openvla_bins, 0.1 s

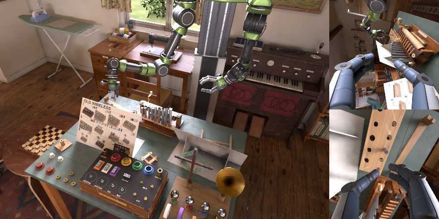R -347 -85 1541, -4 74 68, 2 -68 74, 20, tips 0 -19 145, 12 18 147, -12 18 146. L 244 -150 1407, -97 15 18, 24 72 65, 44, tips 0 31 145, 12 -31 147, -12 -30 147. Base. Camera 1133, 3 -77 -64

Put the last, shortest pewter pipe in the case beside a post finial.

121 135 137 128 128 128 41 128 128 128 128 128 128 128 128 128 128 128 128 128 128 128 89 128 128 128 128 128 128 128 128 128 128 128 128
